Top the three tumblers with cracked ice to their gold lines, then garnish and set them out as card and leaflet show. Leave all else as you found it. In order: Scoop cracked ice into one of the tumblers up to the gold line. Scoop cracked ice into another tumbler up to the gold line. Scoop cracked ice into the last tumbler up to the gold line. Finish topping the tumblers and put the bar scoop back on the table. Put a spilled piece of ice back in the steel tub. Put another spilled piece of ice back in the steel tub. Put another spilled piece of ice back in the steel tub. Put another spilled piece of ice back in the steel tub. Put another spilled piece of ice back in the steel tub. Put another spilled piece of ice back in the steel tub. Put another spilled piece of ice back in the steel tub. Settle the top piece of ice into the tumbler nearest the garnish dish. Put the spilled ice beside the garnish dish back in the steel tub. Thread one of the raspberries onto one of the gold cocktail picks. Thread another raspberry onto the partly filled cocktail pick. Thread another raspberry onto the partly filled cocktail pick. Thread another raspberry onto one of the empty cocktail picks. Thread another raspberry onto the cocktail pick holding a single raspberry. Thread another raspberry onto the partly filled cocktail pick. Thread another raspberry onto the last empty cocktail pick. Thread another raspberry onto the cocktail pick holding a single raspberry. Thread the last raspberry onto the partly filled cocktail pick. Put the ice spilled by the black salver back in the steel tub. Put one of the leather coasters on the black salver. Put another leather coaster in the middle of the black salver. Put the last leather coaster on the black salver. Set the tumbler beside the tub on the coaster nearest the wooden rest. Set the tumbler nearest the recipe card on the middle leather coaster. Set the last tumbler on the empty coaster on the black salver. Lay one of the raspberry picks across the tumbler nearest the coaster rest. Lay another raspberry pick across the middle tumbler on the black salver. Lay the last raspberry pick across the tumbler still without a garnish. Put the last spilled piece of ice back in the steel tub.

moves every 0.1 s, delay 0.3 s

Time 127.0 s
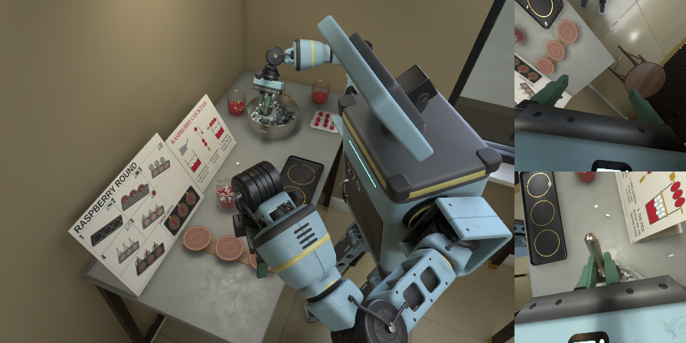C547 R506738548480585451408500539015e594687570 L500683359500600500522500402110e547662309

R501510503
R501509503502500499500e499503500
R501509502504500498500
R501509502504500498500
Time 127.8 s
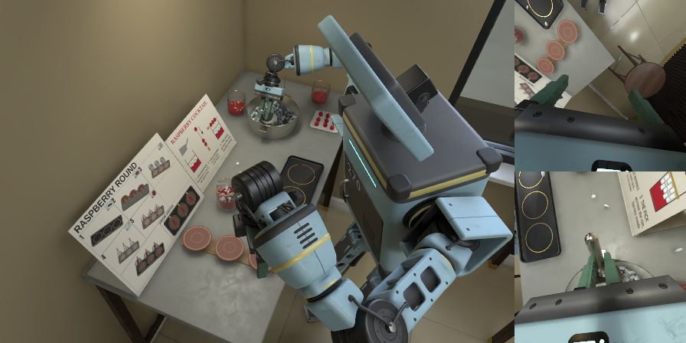C547 R508748551480585451408500539015e594689570 L500683359500600500522500402110e547662309

R502506506503500498500
R503505508504500498500
R505507510505500498500
R505508510506500497500
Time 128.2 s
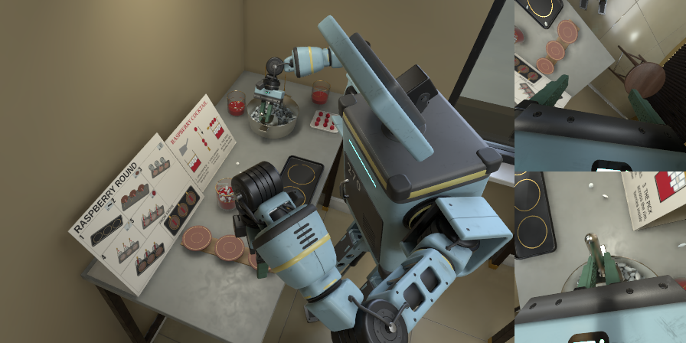C547 R508751552481588455408500539015e593687570 L500683359500600500522500402110e547662309

R505510511508500496500
R504511510509500496500
R504511509509501496500
R504511510508501497500e496498501
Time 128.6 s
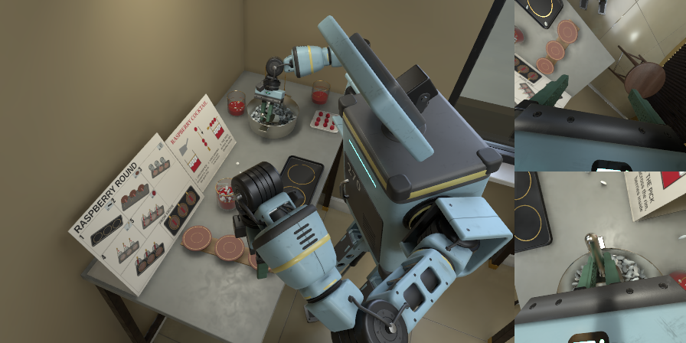C547 R510753555485592463408500538015e592686570 L500683359500600500522500402110e547662309

R504510510507500497500e496499501
R504509510507500497500e496498501
R504508509507500497500e497499500
R503507507505500498500
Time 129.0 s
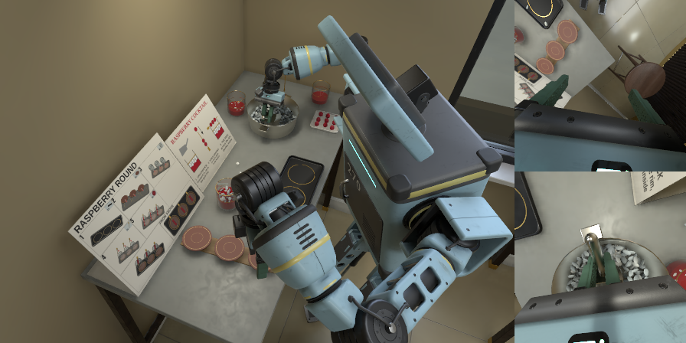C547 R511757559490597477408500539015e590684571 L500683359500600500522500402110e547662309

R503506506504500498500
R502505506504500498500
R502505506504500498500
R501502503504500499500
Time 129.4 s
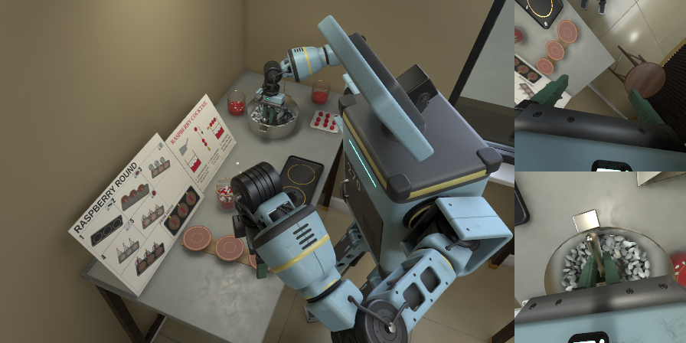C547 R513761563494599486408500538015e589683571 L499684359500600500522500402110e547663309

R500498500505500498500
R499493498507500497500
R499490496509500496500
R498489495511500495500
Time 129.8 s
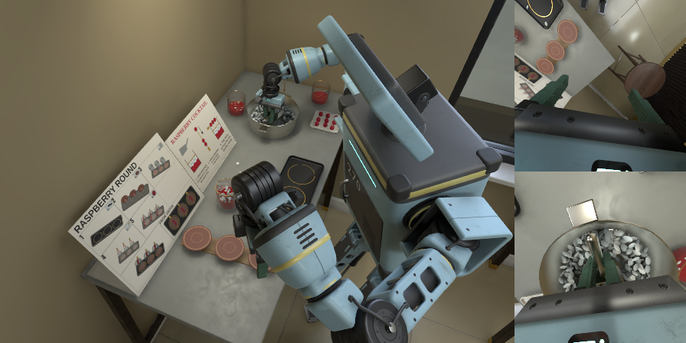C547 R513762565497600493408500538015e588683571 L500683359500600500522500402110e547662309

R497489495513500495500
R498490495515500494500
R499491494517500492500
R497489493518499492500
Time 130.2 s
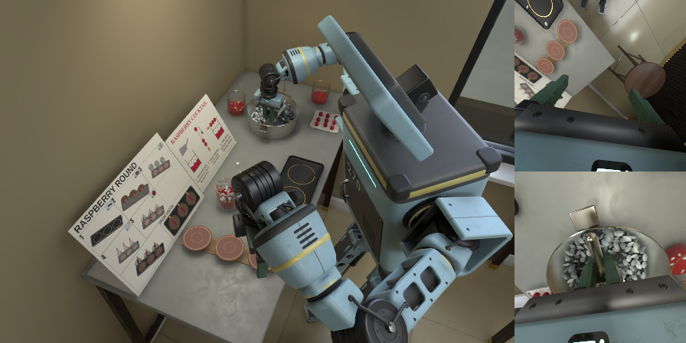C547 R513759564502600505408500539015e584681571 L500683359500600500522500402110e547662309

R496486493518499493500
R495484492516498493500
R493486491514496494500
R491491496509490496500
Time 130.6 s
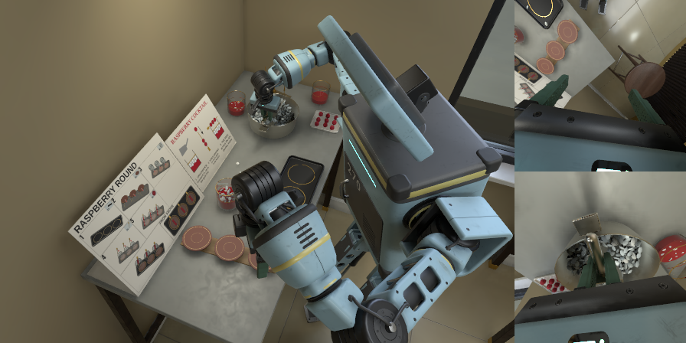C547 R512754561512595530408500538015e573680571 L500683359500600500522500402110e547662309

R489495502504485498500
R488498505501483500500
R488499506500482501500
R488499506500481500500
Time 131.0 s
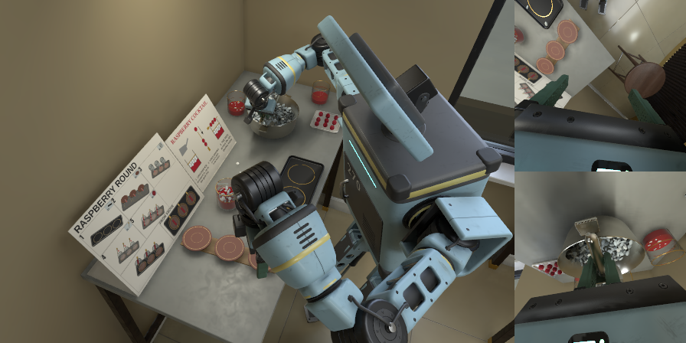C547 R508749558516586549405500531015e563681570 L499683359500600500522500402110e547662309

R488498505500482500500
R490498504500486500500
R494499503500490500500e506501501
R497500501e504504501
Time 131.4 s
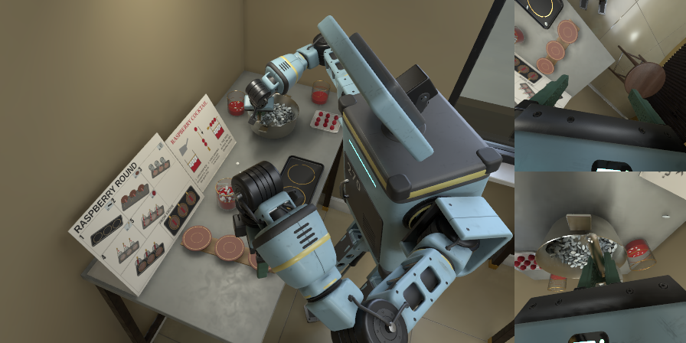C547 R503748560502585553400500503015e565680570 L500683359500600500522500402110e547662309

R499499500e503502501
R500500500500500500500
hold
hold
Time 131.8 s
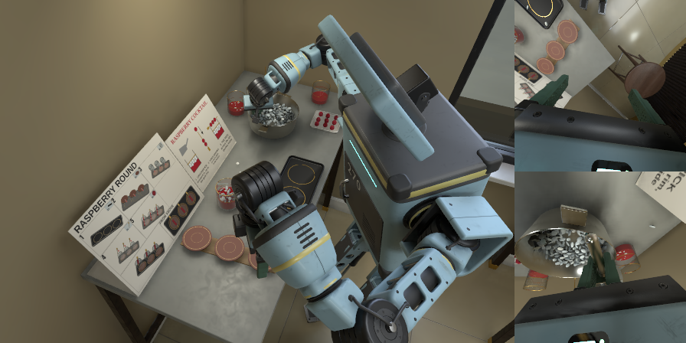C547 R500747561494585552401500488015e567681571 L500683359500600500522500402110e547662309

hold
hold
R499500500
R493500499499500500500
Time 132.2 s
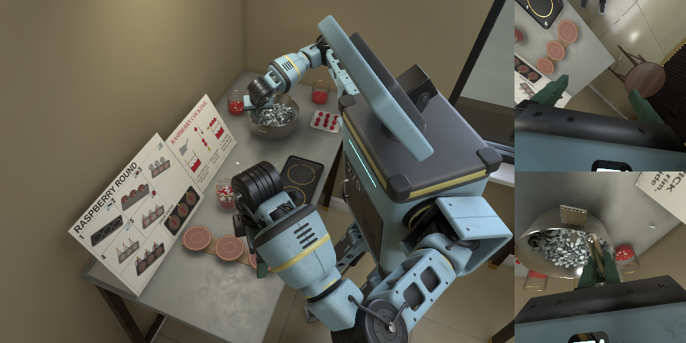C547 R500748562494585552401500487015e567681571 L500683359500600500522500402110e547662309

R485499499497500500500
R474499498494500500500
R466500498492500499500
R468499498490499499500
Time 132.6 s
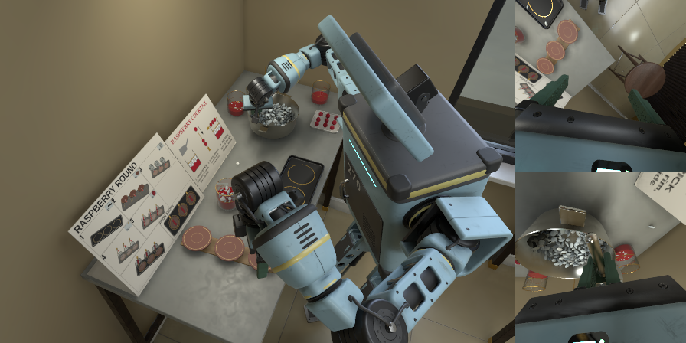C547 R499748562494585552401500488015e566681571 L500683359500600500522500402110e547662309

R476497499489499499500
R488495501487500499500
R496494501486500499500
R499493502486500499500
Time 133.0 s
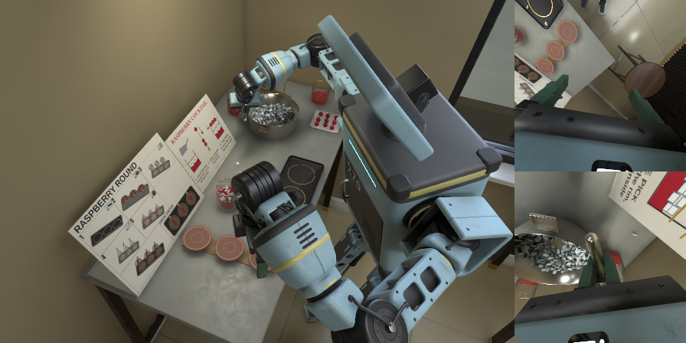C547 R486748561495591540401500487015e557682569 L499683359500600500522500402110e547662309

R499492503487500499500
R499492503487500499500
R500492503488500498500
R500492504489500498500
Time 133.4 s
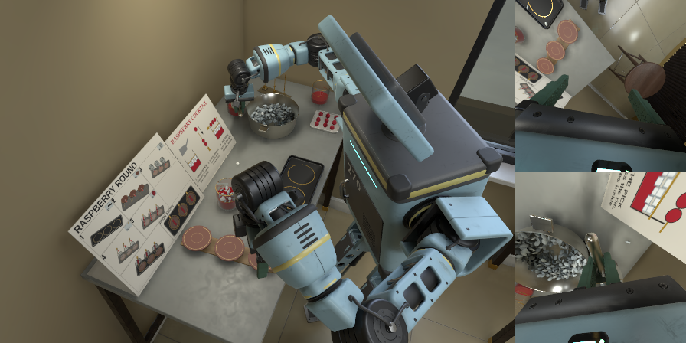C547 R483745561497598520401500487015e558681569 L500683359500600500522500402110e547662309

R499493504490500499500
R500494504491500499500
R500494503492500499500
R500495503493500499500
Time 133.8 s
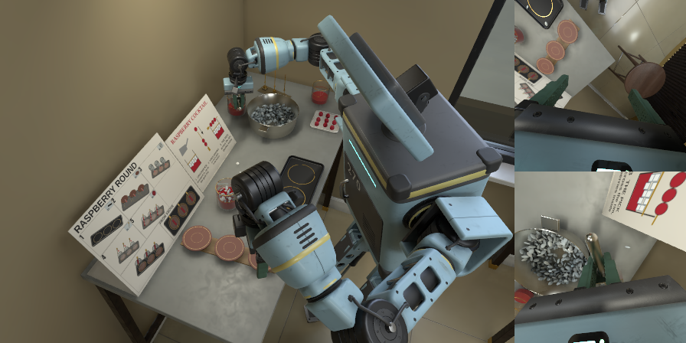C547 R482742563500600501401500487015e559681569 L500683359500600500522500402110e547662309

R499496503494500499500
R499496503494500499500
R499495503495500499500
R500496503495500500500
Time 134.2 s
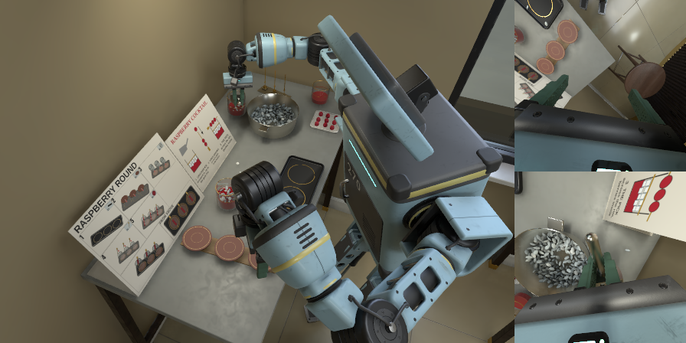C547 R482740564501599488401500487015e558681569 L500683359500600500522500402110e547662309

R500496503495500500500
R500496503495500499500
R499496503495500499500
R499496503495500499500
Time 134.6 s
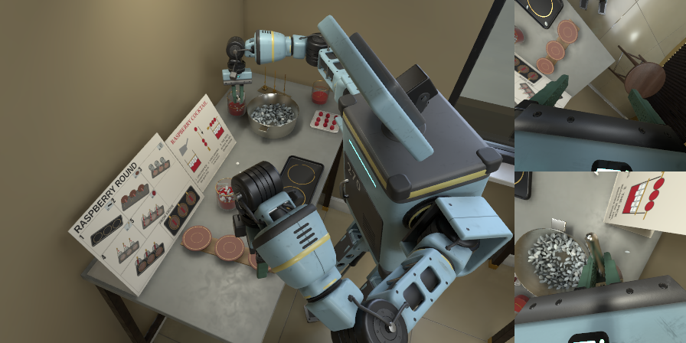C547 R482738566502598480401500487015e557681569 L500683359500600500522500402110e547662309

R500496503495500500500
R500496504495500500500
R499496504494500499500
R499495504494500499500
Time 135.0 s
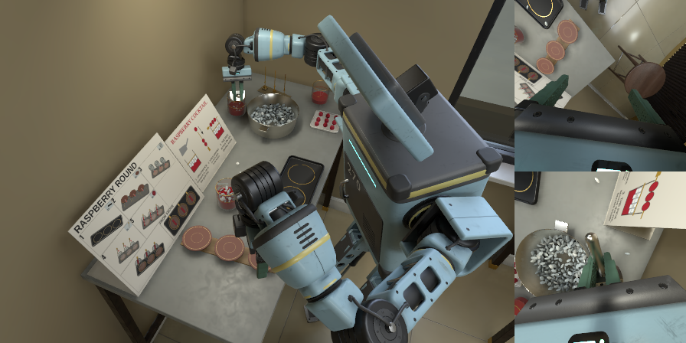C547 R482737567503596473401500488015e555681568 L500683359500600500522500402110e547662309

R499495505494500499500
R499495505494500500500
R499496505494500500500
R500496505494500499500
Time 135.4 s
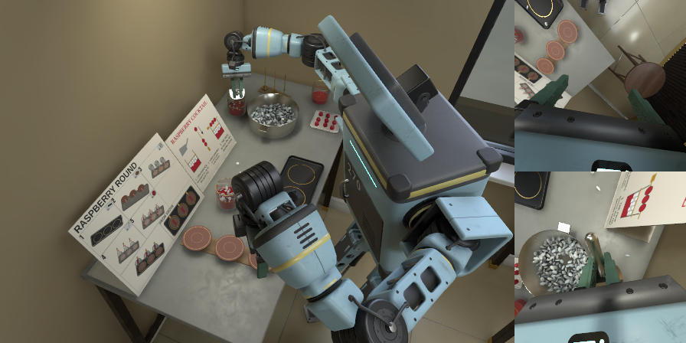C547 R482735569505593464401500488015e553681568 L500683359500600500522500402110e547662309

R500496504494500499500
R499496503496500499500
R500497503498500500500
R500498501499499500500
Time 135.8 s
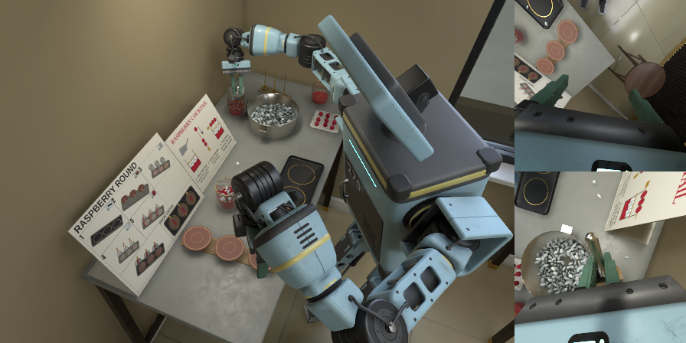C547 R481733571505590456401500488015e549681566 L500683359500600500522500402110e547662309

R500498501
R500499498503500500500
R501499495507501501500
R502500492511500501500
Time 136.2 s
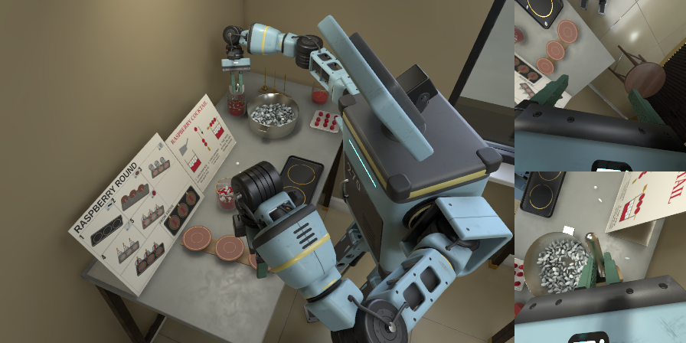C547 R481732572506587451401500487015e547681565 L500683359500600500522500402110e547662309

R502501489515500502500
R502503488518500502500
R502505489518500502500
R501508490518500502500
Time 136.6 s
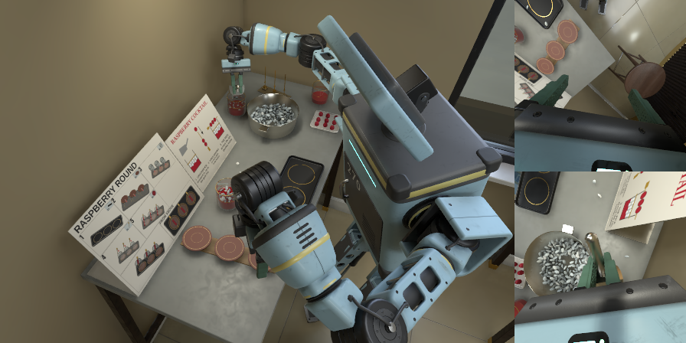C547 R482732570505591460401500487015e551681567 L500683359500600500522500402110e547662309

R502510491518500502500
R503511491518500502500
R507511491516499502500
R519508492512496502500e517503504
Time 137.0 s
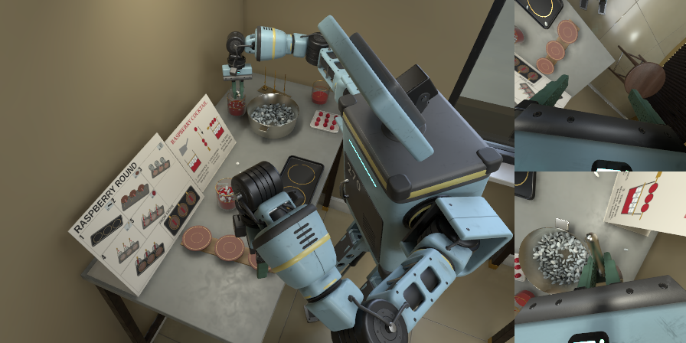C547 R482734565502599487401500487015e558680569 L500683359500600500522500402110e547662309

R532504492508492502500e530503505
R543502493505489501500e542502505
R550501494502488500500e549500503
R549500494499489499500e549500500
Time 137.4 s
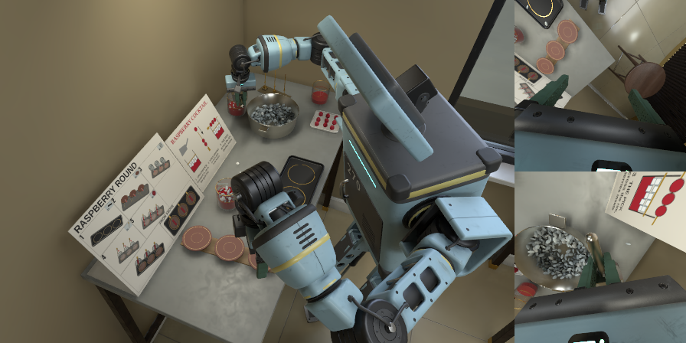C547 R485738562499600509401500485015e563681570 L499683359500600500522500402110e547662309

R544496494496490499500e546500497
R534491496491494496500e532501496
R524485498487497494500
R519482499484499493500
